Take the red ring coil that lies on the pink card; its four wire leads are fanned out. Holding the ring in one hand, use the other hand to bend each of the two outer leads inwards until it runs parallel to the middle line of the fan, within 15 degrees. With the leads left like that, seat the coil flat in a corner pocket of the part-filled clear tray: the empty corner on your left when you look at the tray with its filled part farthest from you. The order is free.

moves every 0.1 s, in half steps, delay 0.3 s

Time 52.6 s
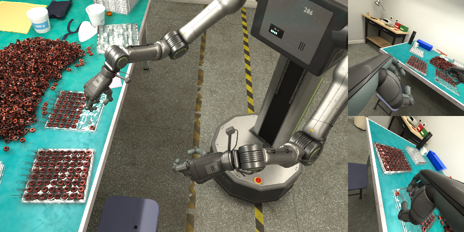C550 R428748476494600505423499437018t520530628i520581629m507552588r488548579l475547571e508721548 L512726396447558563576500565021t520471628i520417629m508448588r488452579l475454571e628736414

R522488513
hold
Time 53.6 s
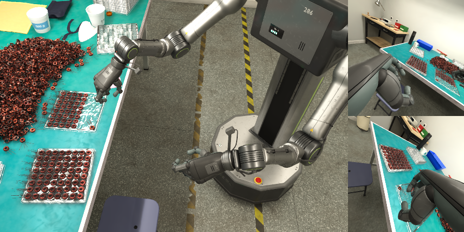C550 R436744481495600506423500437018t520530628i520581629m507552588r488548579l475547571e510724553 L512726396447558562576500565021t520471628i520417629m508448588r488452579l475454571e628736414

hold
hold
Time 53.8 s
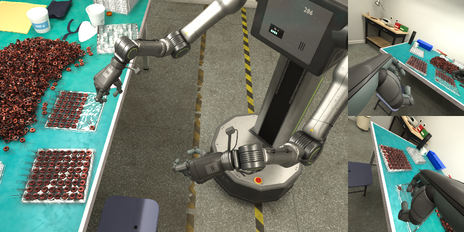C550 R436744481495600506423500437018t520530628i520581629m507552588r488548579l475547571e510724553 L512726396447558562576500565021t520471628i520417629m508448588r488452579l475454571e628736414

done
